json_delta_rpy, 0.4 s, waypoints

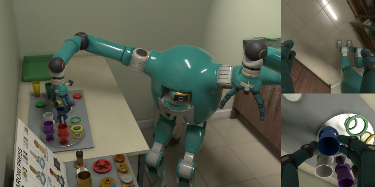R 479 -468 868, -2 1 -100, 17 98 0, 37, tips 0 -27 145, 12 26 146, -12 27 146. L 446 341 1092, 0 0 -100, 0 -100 0, 126, tips 0 75 145, 12 -74 147, -12 -74 147. Base. Camera 1511 384 1692, -80 -34 -49, -42 91 5

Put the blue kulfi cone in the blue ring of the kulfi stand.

{"right": {"position": {"x": -0.8, "y": 0.5, "z": -3.2}, "grip": 0.17, "thumb": {"thumb_x": 0.0, "thumb_y": 3.3, "thumb_z": -0.3}, "index": {"index_x": 0.0, "index_y": -2.5, "index_z": -0.2}, "middle": {"middle_x": 0.0, "middle_y": -3.3, "middle_z": -0.4}}, "left": {"position": {"x": -0.1, "y": 0.0, "z": 0.1}}, "base": {"forward": 0.1, "left": 0.0, "turn_left": 0.0}}
